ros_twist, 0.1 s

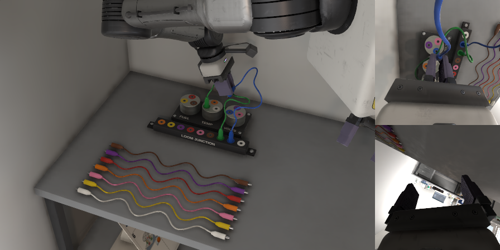R 126 -67 983, -36 61 -71, -31 -79 -52, 94. L 454 142 965, -24 -30 -93, -78 63 0, 11. Base. Camera -582 568 1827, 71 -22 -66, -29 -96 0

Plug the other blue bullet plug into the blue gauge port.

right_twist: {linear: {x: 0.000, y: 0.000, z: 0.000}, angular: {x: 0.00, y: 0.00, z: 0.00}}
right_gripper: {position: 0.094}
left_twist: {linear: {x: -0.011, y: -0.019, z: -0.103}, angular: {x: 0.00, y: 0.00, z: 0.00}}
left_gripper: {position: 0.000}
cmd_vel: {linear: {x: 0.000, y: 0.000}, angular: {z: 0.00}}
